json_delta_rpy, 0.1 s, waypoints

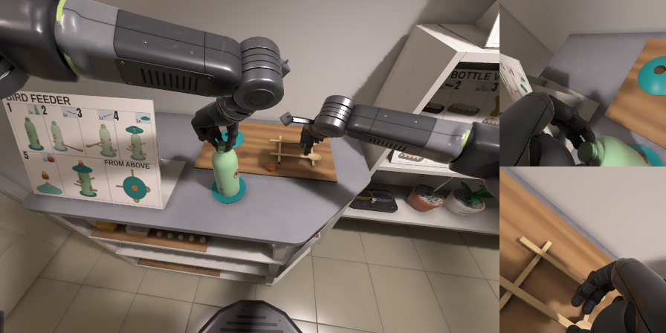R 612 -168 65, 0 -1 -100, 100 -9 0, 19, tips 15 30 124, 24 64 125, 6 64 125, -10 40 66, -21 39 59. L 488 80 195, 2 2 -100, -58 -81 -2, 18, tips 15 -28 124, 24 -61 126, 6 -62 125, -10 -43 56, -22 -42 51. Base. Camera 144 2 506, 66 2 -75, 3 -100 0

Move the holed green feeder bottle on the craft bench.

{"right": {"position": {"x": 0.1, "y": 0.0, "z": -0.1}, "rotation": {"roll": 0.0, "pitch": 0.0, "yaw": 0.3}, "thumb": {"thumb_x": -0.1, "thumb_y": -0.3, "thumb_z": 0.0}, "index": {"index_x": 0.0, "index_y": 0.1, "index_z": 0.0}, "middle": {"middle_x": 0.0, "middle_y": 0.2, "middle_z": 0.1}, "ring": {"ring_x": 0.9, "ring_y": 0.3, "ring_z": -0.1}, "little": {"little_x": 0.2, "little_y": 0.0, "little_z": 0.1}}, "left": {"position": {"x": 0.0, "y": 0.0, "z": 0.3}, "grip": 0.26, "thumb": {"thumb_x": 0.0, "thumb_y": 3.5, "thumb_z": 0.0}, "index": {"index_x": 0.2, "index_y": -3.5, "index_z": 0.2}, "middle": {"middle_x": 0.0, "middle_y": -3.3, "middle_z": 0.2}, "ring": {"ring_x": -0.1, "ring_y": -0.3, "ring_z": -0.2}, "little": {"little_x": 0.4, "little_y": 0.0, "little_z": 0.0}}}
